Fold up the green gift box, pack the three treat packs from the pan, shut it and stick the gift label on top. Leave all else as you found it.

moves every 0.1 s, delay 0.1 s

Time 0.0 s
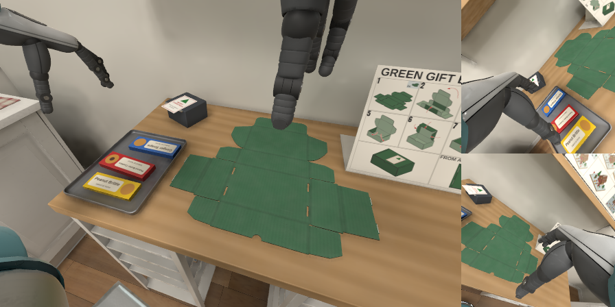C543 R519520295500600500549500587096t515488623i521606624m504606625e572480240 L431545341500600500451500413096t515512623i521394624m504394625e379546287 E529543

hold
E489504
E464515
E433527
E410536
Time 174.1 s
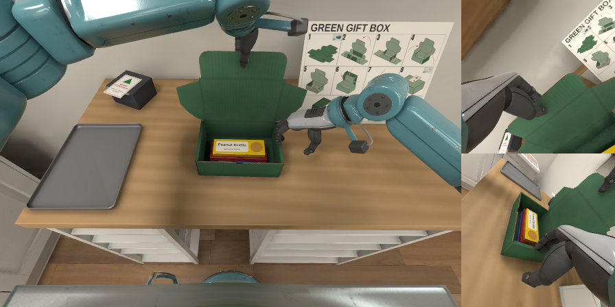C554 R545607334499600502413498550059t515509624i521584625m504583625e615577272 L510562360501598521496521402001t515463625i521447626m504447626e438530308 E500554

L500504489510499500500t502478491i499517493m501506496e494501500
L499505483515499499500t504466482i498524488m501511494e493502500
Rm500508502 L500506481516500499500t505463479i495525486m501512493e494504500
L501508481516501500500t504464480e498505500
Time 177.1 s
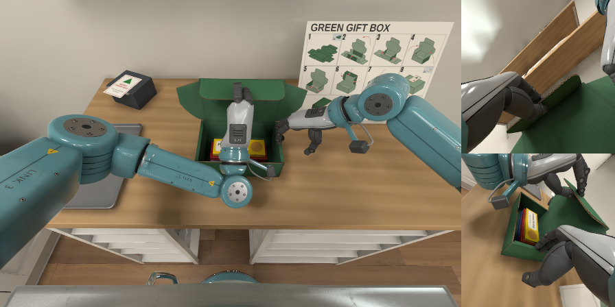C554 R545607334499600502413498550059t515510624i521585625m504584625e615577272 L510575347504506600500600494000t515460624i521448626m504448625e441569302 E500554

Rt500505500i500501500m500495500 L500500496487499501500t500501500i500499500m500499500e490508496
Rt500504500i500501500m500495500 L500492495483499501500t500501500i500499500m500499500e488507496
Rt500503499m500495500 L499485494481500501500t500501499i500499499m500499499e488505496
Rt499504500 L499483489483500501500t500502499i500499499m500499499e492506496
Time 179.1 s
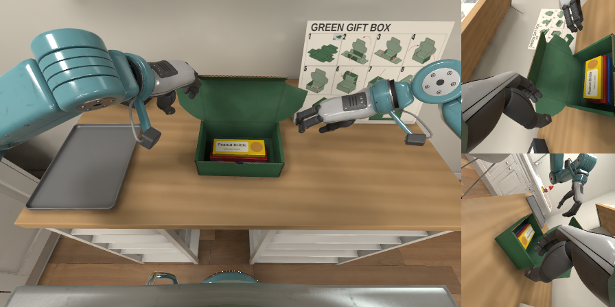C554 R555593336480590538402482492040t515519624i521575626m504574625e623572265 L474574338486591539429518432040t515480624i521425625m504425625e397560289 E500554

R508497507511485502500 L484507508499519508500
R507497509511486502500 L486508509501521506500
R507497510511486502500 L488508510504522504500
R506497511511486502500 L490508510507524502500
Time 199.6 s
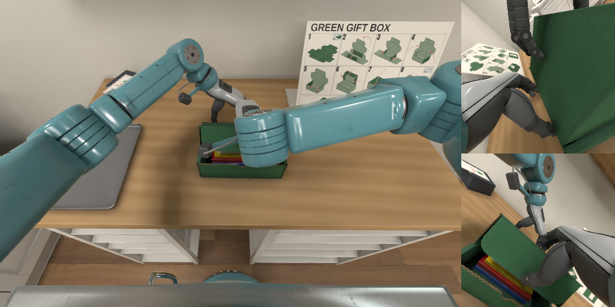C554 R511596334501598522502478597064t515506624i521585625m504585626e583547305 L503612360500600500400500497080t515501624i521405626m504406625e440566303 E500554

hold
Rt501504500
R500501501
R500503501498500500500t501505500e500498500
R500506501493500500500e502498500 Li500500499
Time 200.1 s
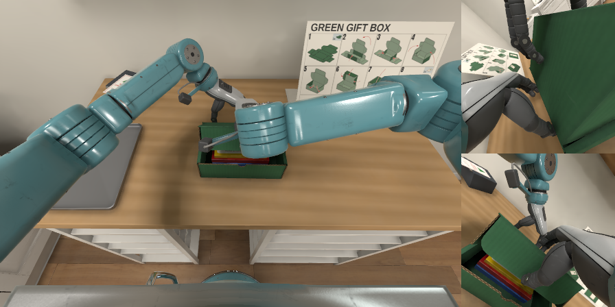C554 R511596334501598521502479598064t515506624i521585625m504585626e583547305 L503611360500600500400500497080t515501624i521405626m504406625e440566304 E500554

R501508501490500500500t501505500e502499500 Li500501499
R501509501488500501500i501500500
R501511499490500501500
R500514497494500500500t500506500
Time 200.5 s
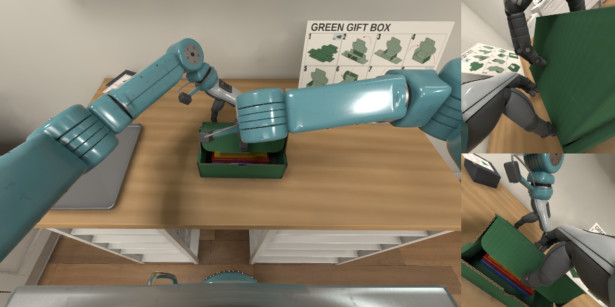C554 R511597334500600507502493600066t516507624i521586625m504588625e584547305 L503611360500600500400500497080t515501624i521406625m504406625e440566304 E500554

R500516496m501497500
R500516496i500499500m501496500 Li501499500
R500512491503500500500t500508500
R500505482510500499500t500507500i500497500m500498500
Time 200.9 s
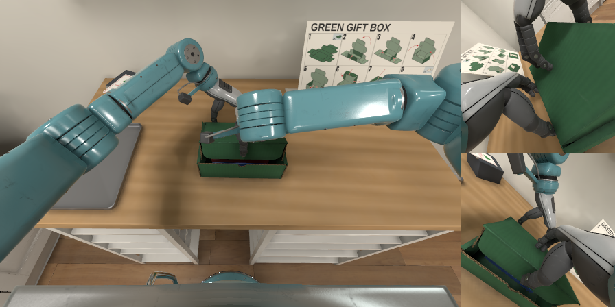C554 R511601333500600507502493600067t516505624i521586625m504588624e584549305 L503611360500600500400500497080t515501624i521406625m504406625e440566304 E500554

R500502480507500500500t500510500i499494500m500496500
R500504486497500501500i499493500
R500508494490500500500t500506500
R500511497487500500500t500506500i500493500e501500499 Li499500501
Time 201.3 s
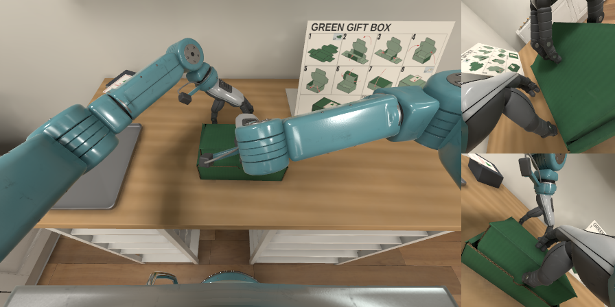C554 R511602327500599512502488599062t516510624i521586625m504589625e583551305 L503611360500600500400500497080t515501624i522406625m504406625e440566304 E500554

R500510498487500500500t500507500i500493500m500495500
R500508499487500500500t500505500i500494500m500496500
R500509499488500500500t500504500i500496500 Li500501500
R500508500491500500500t499500500i500499500
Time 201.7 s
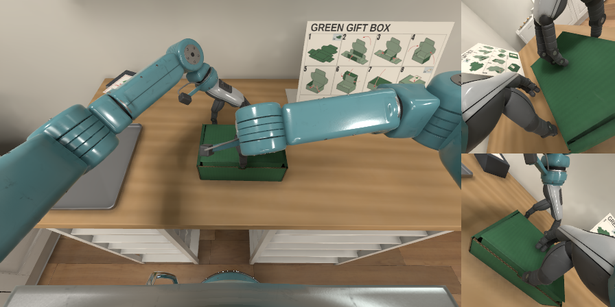C554 R511605326500600496502504600056t516513624i521583625m504585625e584551304 L503612360500600500400500497080t515501624i521405626m504406625e440566304 E500554

R500506499494500500500t499495500i500502500
Ri500503500m500500501
Rt500496500
Ri501503501
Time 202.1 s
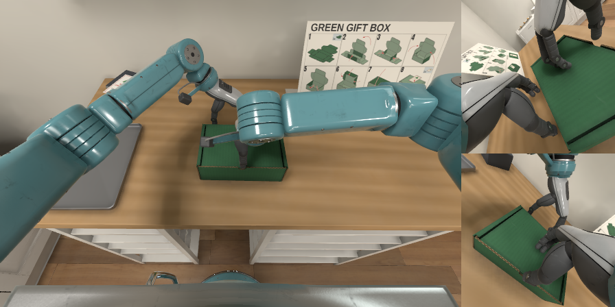C554 R511606326500599489503511599060t515509624i521584625m504585625e584552304 L503611360500600500400500497080t515501624i521406626m504406625e440566304 E500554

Rm500501501
R501501499t500503500i500498500m500497500 L499497501500499500500t500497500i500501500m500503500
R501492500499499500500t500509500i500491500m500492500 L494480505501498499500t500492500i500507500m500508500
R502481501499497500500t500512500i500489500m500488500 L485465509502497497500t500488500i500510500m500512500
R504478503500491500500t500511500i500488500m500488500 L469468509504493493500t500488500i500510500m500512500
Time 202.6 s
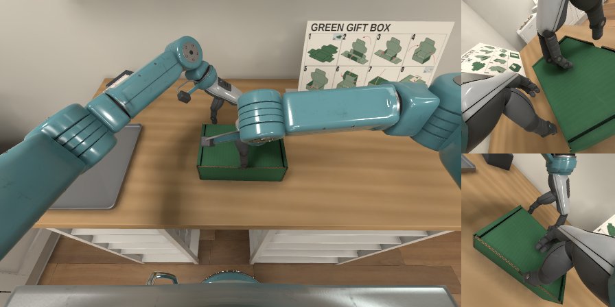C554 R511604326500599489501511599050t515514625i521578626m504580625e585550304 L501606361501600501400501495070t516496624i521411626m504411625e436563304 E500554

R507483505501486501500t500508500i500494500m500495500 L453481507506489491500t500489500i500510500m500512500
R510491508501480501500t500503500i500496500m500496500e526490492 L441493506507487489500t500490500i500511500m500512500
R513495511501475501500t500499500m500499500e531493488 L437498506508487487500t499491500i500512500m500511500
R515498511501473501500t500504499i500495499m500497499e531495486 L435500505509486487500t500491500i500506500m500506500
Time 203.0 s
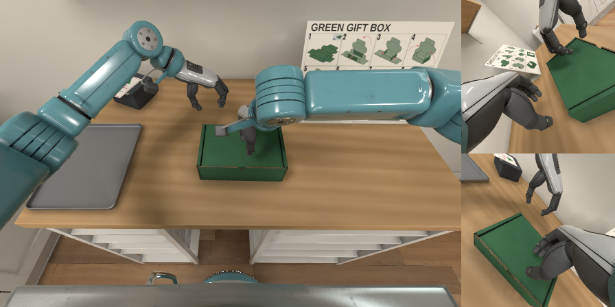C554 R514598329501599490478510597033t515523625i521570626m504571625e595546301 L481598365514598512403516480041t516482625i521424626m504427626e414570295 E500554

R515498511502473502500t500502500i500500499m500499500 L435500505509485487500t500497500i500506500m500503500
R515498511502474502500i500501500 L435501505509486487500t500496500
R515498511501474501500 L436500505509486487500t500496499i500506499m500502499
R515498511501473501500 L436500505508485487500t500498500i500501500m500501500e473509466
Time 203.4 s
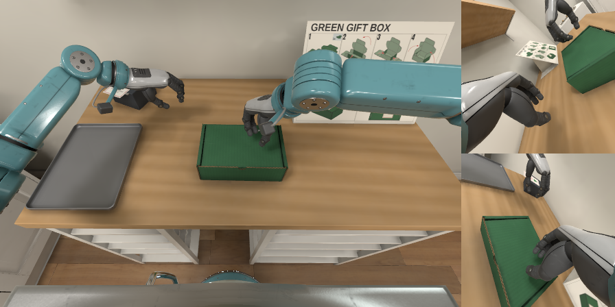C554 R521597334502600493442507581030t515524624i521569625m504570625e605544295 L454598368529591529415538464029t515476625i521432626m504432626e397576279 E500554

R515498512502473502500 L436501505508485487500i500499500e479508469
R515498512502473502500 L436501506509486487500m500499500e487509474
R515498511502473501500 L436501506509486487500
R515498511502473501500 L437501505509485487500
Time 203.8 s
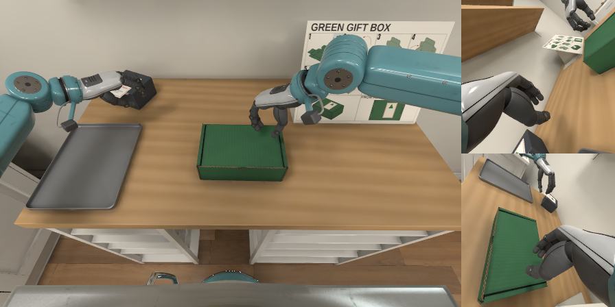C554 R527596339502600497415504553030t515524625i521569625m504570625e610544292 L427597371538580547433559454027t515474625i521432626m504432625e390580268 E500554

R515499511502473501500 L439502505509485488500
R515498512502472501500 L446506507508486488500
R514499511501474501500 L456510508508487488500
R508499507501484501500 L472515510507488489500
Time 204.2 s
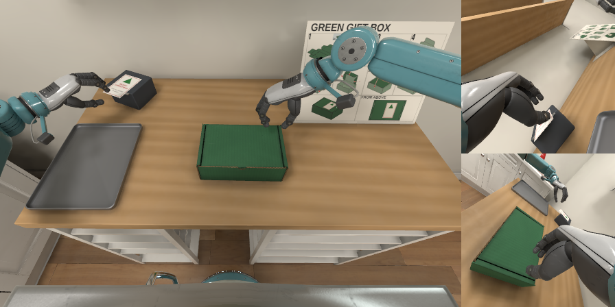C554 R534595344501600500401501516030t515524625i521569625m504570625e608547293 L402598374540565565456575451027t515474625i521432626m504432625e393585267 E500554

L487521512507488490500
L499526514506489491500
L506527514505490492500
L506517510503494495500
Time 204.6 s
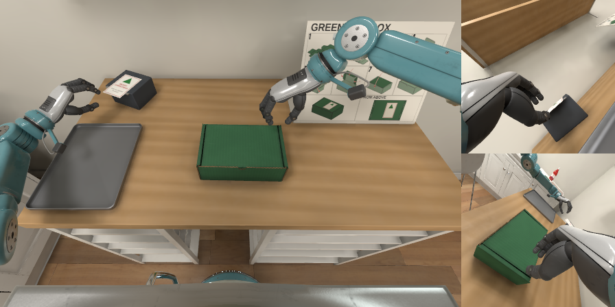C554 R535595345500600501400500506030t515524625i521569625m504570625e607547294 L397607379537552577476585453027t515474625i521432626m504432625e403590272 E500554

hold
R500500499500499500500
hold
hold
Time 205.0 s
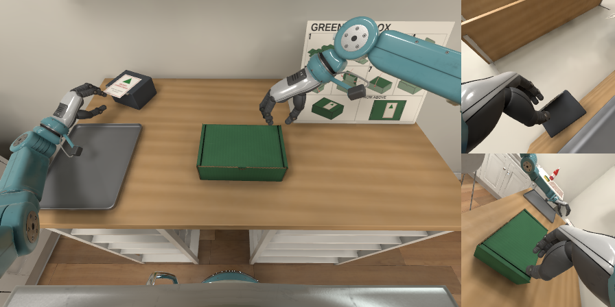C554 R535595345500600501400500506030t515524625i521569625m504570625e607548294 L398609381535550579480587454027t515474625i521432626m504432625e404590273 E500554

R499500502 L499501501
R495500504 L495501501 B498497498
R491500506 L490500502500499500500 B495495496
R490500507500499500500 L488498503 B493493495
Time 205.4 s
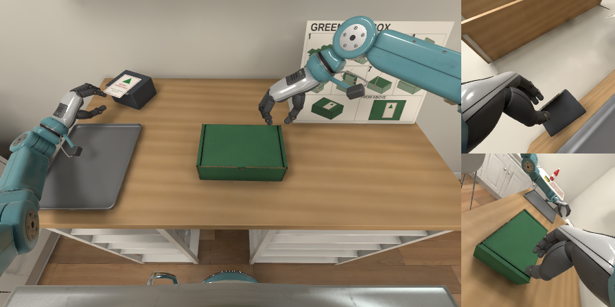C554 R534595346500600501400500506030t515524625i521569625m504570625e606548294 L396610381535550579480587454028t515474625i521432626m504432625e405588274 E500554

R488499508 L487499504500499500500 B492492495
R487500509500499500500 L486500504500499500500 B492492495
R489500508e488498507 L488501503500499500500 B493493496
R493500505e493496504 L492500502 B496495497
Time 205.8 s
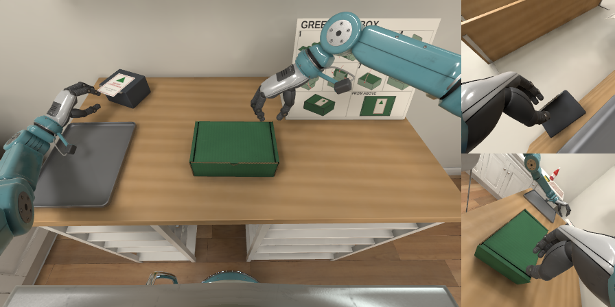C554 R528595349500600500400500504030t515524625i521569625m504570625e599548298 L391610383534550580481587454027t515474625i521432626m504432625e403580281 E500554

R496500502 Le498491506
hold
hold
hold
